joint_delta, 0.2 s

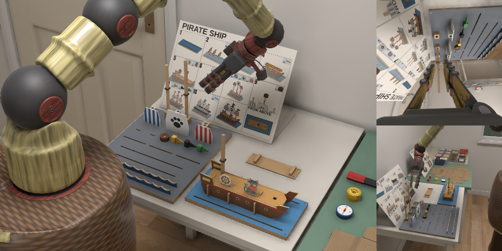R joints 4 63 0 77 44 62 -135, 713 123 187, -14 63 -77, -98 -21 1, 24. Torso joints 410. Base. Camera -508 -922 1207, 59 55 -59, 67 -74 -2

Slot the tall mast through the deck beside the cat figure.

R461506515502535463498500 B500500500
